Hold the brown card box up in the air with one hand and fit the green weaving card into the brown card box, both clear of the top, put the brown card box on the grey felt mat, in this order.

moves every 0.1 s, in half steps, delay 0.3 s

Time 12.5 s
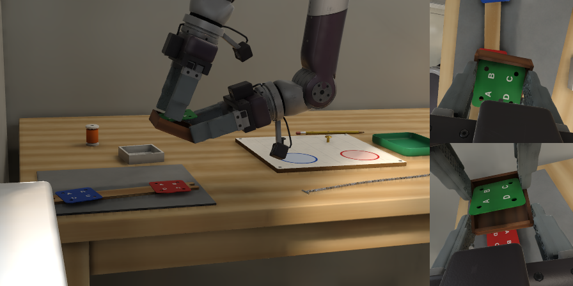C514 R488561512407530477476500597071e558477518 L481554510464593492474499597059e528450475

hold
L500498497500502500500
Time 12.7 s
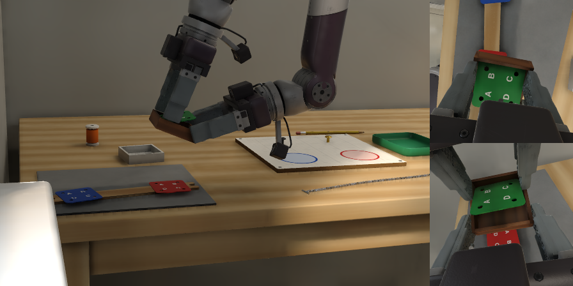C514 R488561512407530477476500597071e558477518 L480555510464593492474498597059e528451475

L500498497500504500500
L500498497
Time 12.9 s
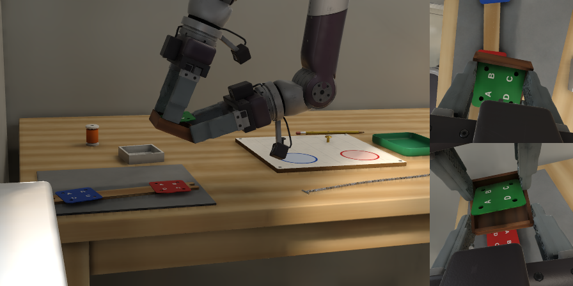C514 R488561512407530477476500597071e558477518 L480555510464593492474498597059e528451475

L500498497499502501510
L501498499499500501507
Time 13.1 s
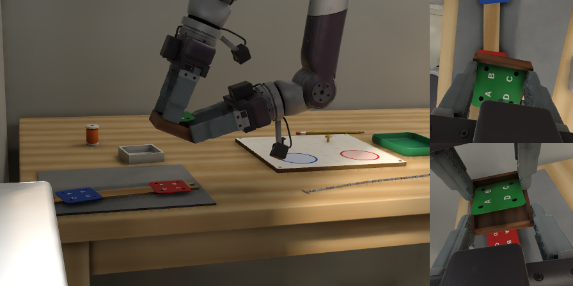C514 R488561512407530477476501597071e558477518 L480555510464593492475498597059e528451475

L501496499500500500500
L504490498
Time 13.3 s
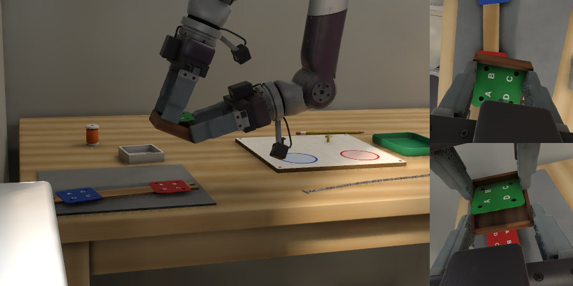C514 R488561512407530477476500597071e558477518 L480555510464593492476499597061e528451475

L504482498
L507470498
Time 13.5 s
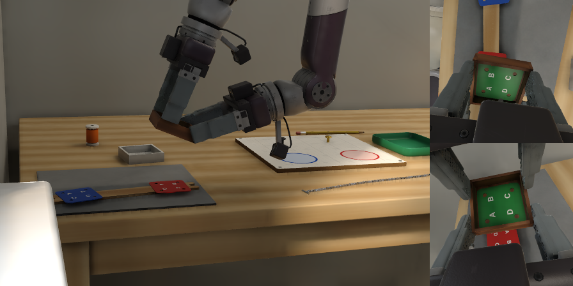C514 R488561512407530477476500597071e558477518 L480555510463593492476499597066e528451475

L508460500
L508464500
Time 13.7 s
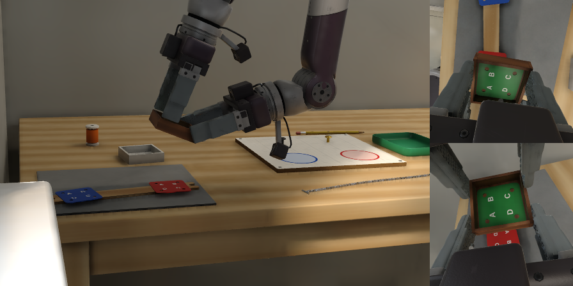C514 R488561512407530477476500597071e558477518 L480554510464593492476499597066e528450475

L506474500
L504486498
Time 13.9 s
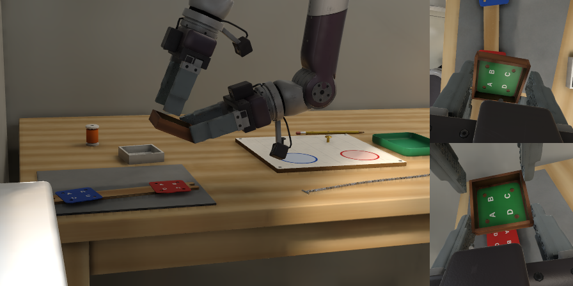C514 R488561512407530477476500597071e558477518 L481550510464593492476499597066e528448474

hold
hold
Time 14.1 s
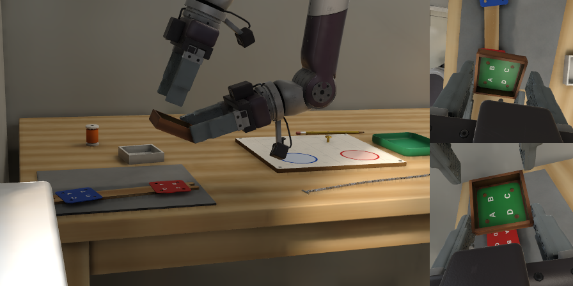C514 R488561512407529477476500597071e558477518 L481547510464593492476499597066e529445474

hold
R496500502501500499500 L500494489
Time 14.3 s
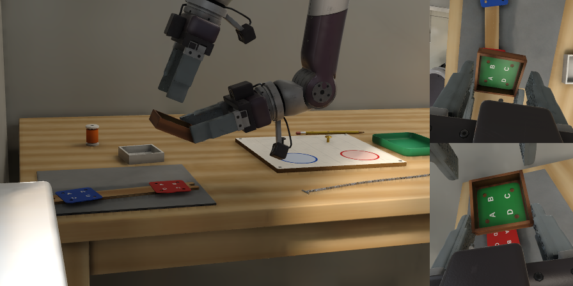C514 R488561512407530477476500597071e558477518 L482546510464593492476499597066e529444474

R487504505501502496500 L499488477500500500505
R472508507501502490500 L497476459
R458514510504504484500 L495470441500500500505
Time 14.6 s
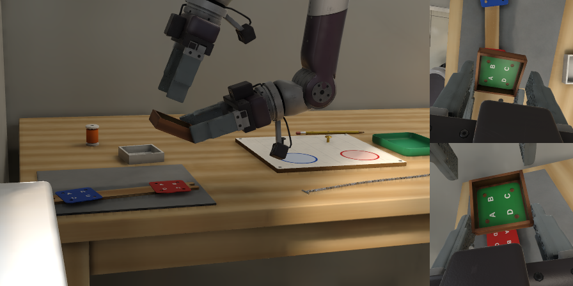C514 R488561512407530477476500597071e558477518 L482546510464593492476499597066e529443474

R443518518506506479500 L493462425
R434524521506506473500 L491458418500500500503
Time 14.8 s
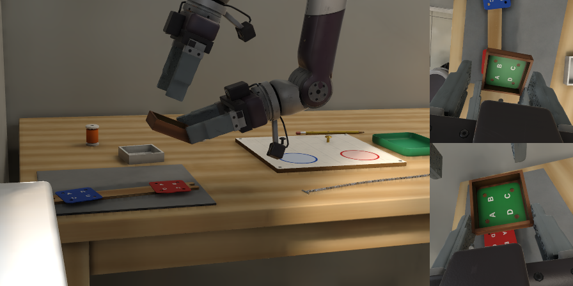C514 R486562513408532477476501597071e558477518 L481545508464593492476499597071e529442473

R430524522506506473500 L492460427
R433526522506506473500 L495468441
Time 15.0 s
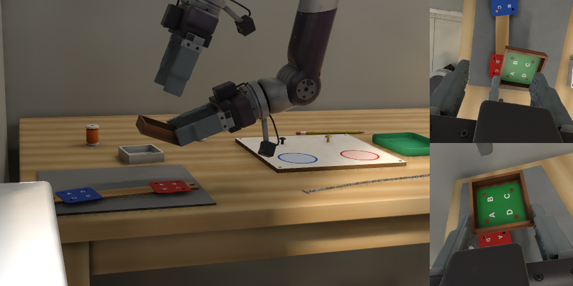C514 R481564514410537479477501597071e556477517 L480541501464593493476498597076e528437470

R443528520505506477500 L497480462
R453528519505506480500 L499490477
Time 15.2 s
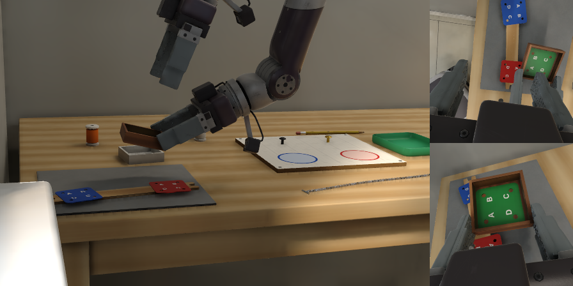C514 R474567517413546481479502598071e554478516 L479537493463593493477498597079e527430465

R465530514505504486500 L501494490
R478530509503504491500
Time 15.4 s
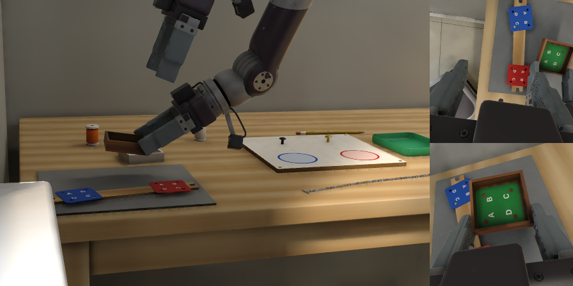C514 R467570519418554483481502598071e552480515 L479534488463593493477498597079e527425461

R487528505501502496500
R493524502503502497500
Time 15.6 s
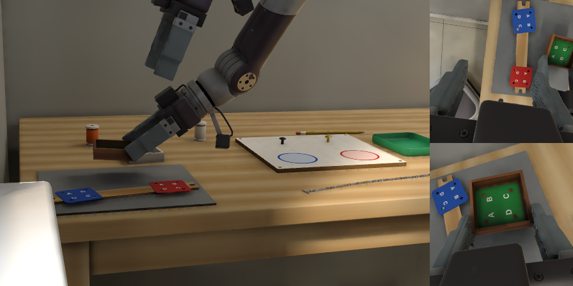C514 R462573521421560485483502598071e550484515 L478534486464593493476498597079e527424460

R496516502
R499510501
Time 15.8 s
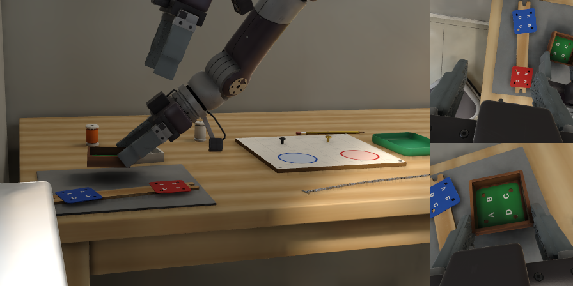C514 R460577521423562486484502599071e550489514 L478533486464593493476499597079e527423460

R503504500500500500500
R504500498
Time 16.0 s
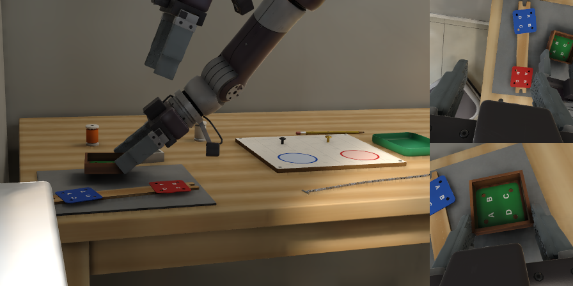C514 R459579522423563487484501599071e550493513 L478533486464593492476499597079e527423460

hold
hold
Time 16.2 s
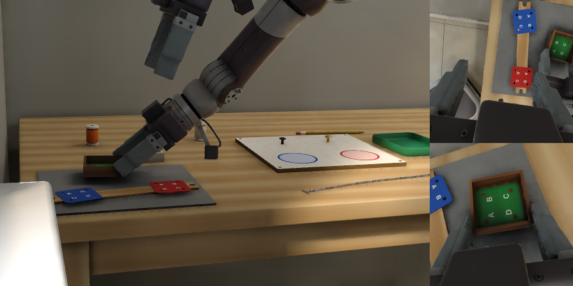C514 R458580522423563487484501599071e551496513 L478533486464593492476499597079e527424460

hold
hold
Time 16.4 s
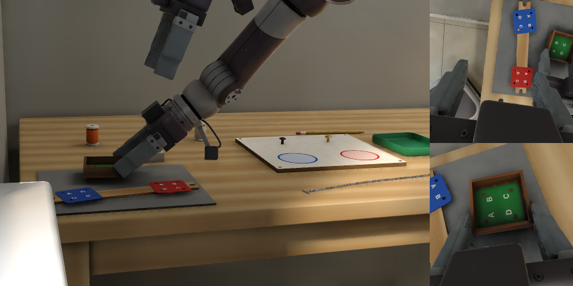C514 R458580522423563487484501599071e551496513 L478533486464593492476499597079e527424460

hold
R506496497
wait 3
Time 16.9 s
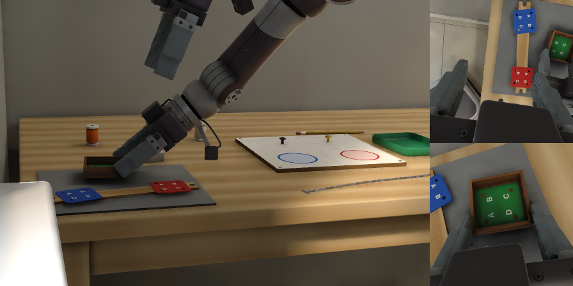C514 R458580522423563487484501599071e551496513 L478533486464593492476499597079e527424460

R503498500
R503502500
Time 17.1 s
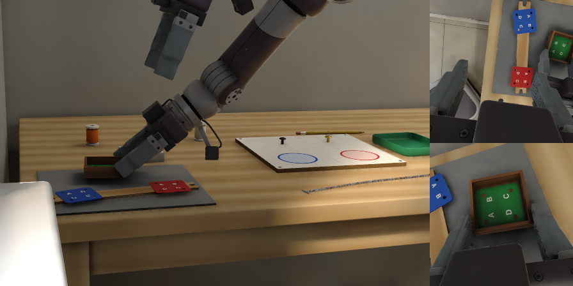C514 R458580522423563487484501599071e551496513 L478533486464593492476499597079e527424460

R504506498
R504508498
R503506497
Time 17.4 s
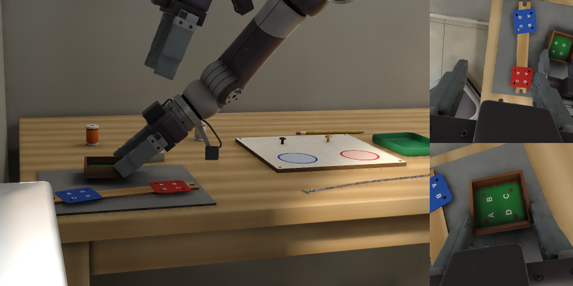C514 R458580522423563487484501599071e551496513 L478533486464593492476499597079e527424460

R501504499
R504504498
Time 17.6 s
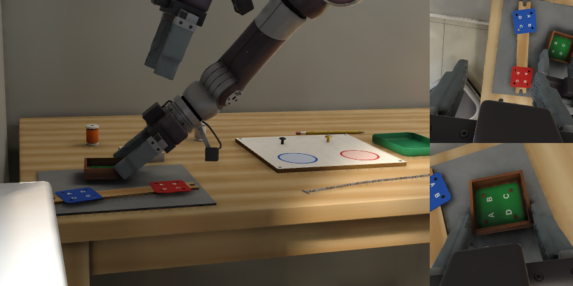C514 R459581522423563487484501599071e551497513 L478533486464593492476499597079e527424460

R503502500
R504504498
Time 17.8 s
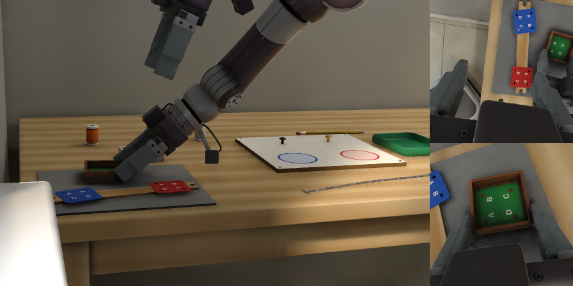C514 R458582522423563487484501599071e552499513 L478533486464593492476499597079e527424460

R504496498
hold
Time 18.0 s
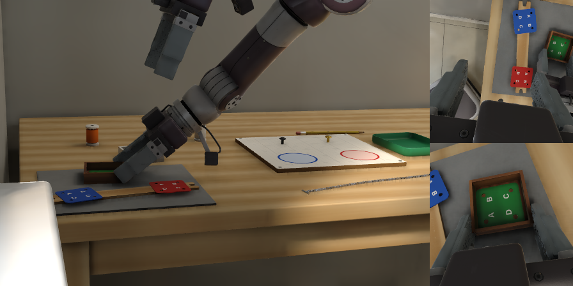C514 R458583522423563487484501599071e552501512 L478533486464593492476499597079e527424460

hold
hold
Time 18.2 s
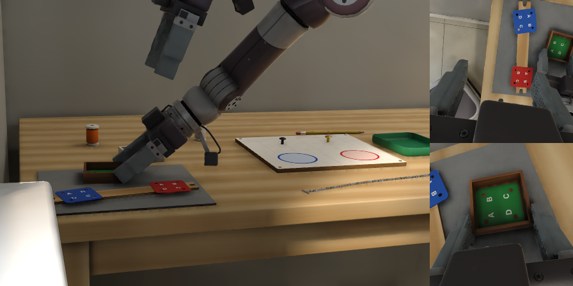C514 R458583522423563487484501599071e553502512 L478533486464593492476499597079e527424460

hold
hold
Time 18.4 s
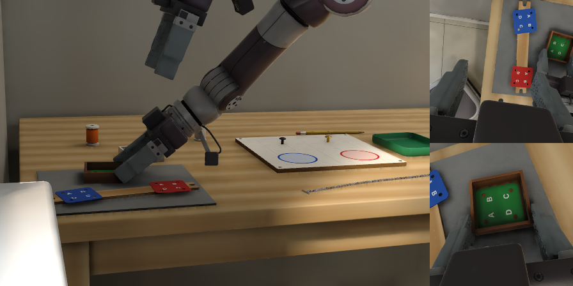C514 R458583522423563487484501599071e552501512 L478533486464593492476499597079e526424460

R504496498500500500515
hold
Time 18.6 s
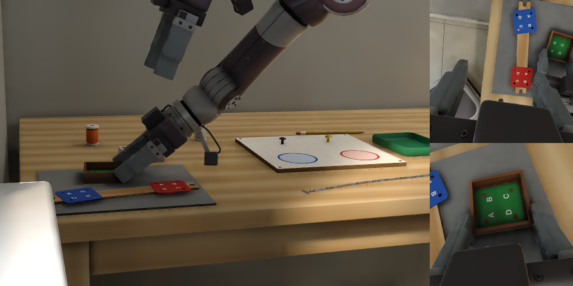C514 R458583522423563487484501599071e552501512 L478533486464593492476499597079e527424460

hold
hold
